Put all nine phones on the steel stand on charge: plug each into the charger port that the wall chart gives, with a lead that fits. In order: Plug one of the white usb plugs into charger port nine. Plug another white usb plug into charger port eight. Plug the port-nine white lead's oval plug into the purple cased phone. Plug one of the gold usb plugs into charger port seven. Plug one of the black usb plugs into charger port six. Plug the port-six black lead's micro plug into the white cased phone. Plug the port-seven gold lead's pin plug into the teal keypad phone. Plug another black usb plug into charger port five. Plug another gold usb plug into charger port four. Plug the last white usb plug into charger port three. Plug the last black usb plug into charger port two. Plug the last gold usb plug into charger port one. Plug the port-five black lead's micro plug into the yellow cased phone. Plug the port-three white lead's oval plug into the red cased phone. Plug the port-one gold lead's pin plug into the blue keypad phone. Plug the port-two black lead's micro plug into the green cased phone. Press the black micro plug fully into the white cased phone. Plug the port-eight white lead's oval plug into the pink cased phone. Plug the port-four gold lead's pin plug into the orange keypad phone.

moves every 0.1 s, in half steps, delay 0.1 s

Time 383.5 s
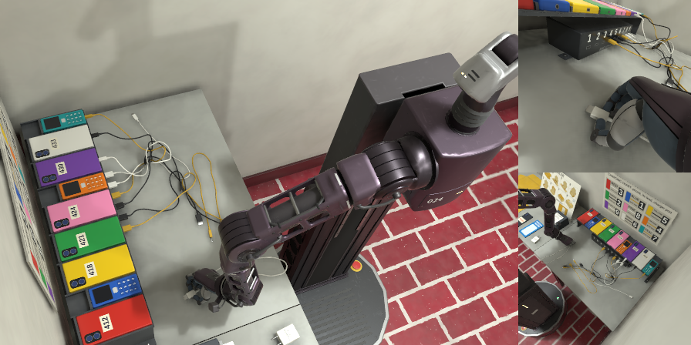C557 R501862378463590479443496582006t516526591i515551592m505537563r492534556l482533549e525759373

Rt500508496i502492495m500500497l501500498
R503496499t500509496i501492495r500500497
R503488499498498499500t500510496i501490495m500500497l500500498
R501478498t501508497i501491496m500500497r500500498l500500498
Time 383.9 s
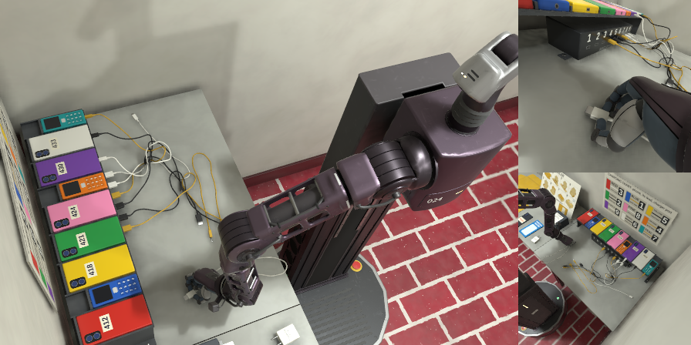C557 R501862379463591479443496582005t515526590i516550591m505537560r492534554l482533548e524759373

R500468500498498499500t500505498i501494498r500500498
R502456501i501496498m500500497r500500498l500500498
R502446501498500499500r500500498
R501440498497498498500m500500498r500500498l500501498
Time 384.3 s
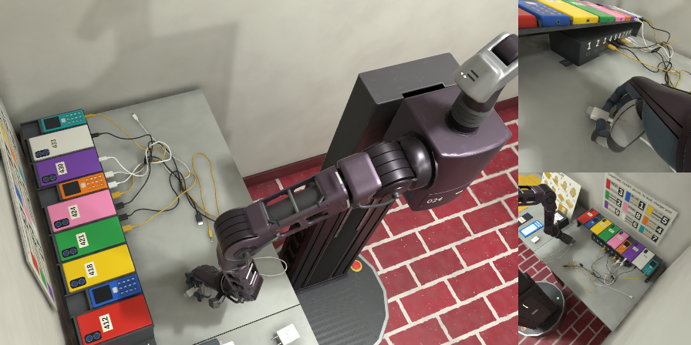C557 R501856379464591478442497582005t515526590i515550592m505537557r492534551l482533546e522753372

R501442498497498498500t501505498i501494497m500500498r500500498
R503456499t501506498i501493497
Rt501507497i501492496m500501498r499501498l500501499
Rt501506498i501493497
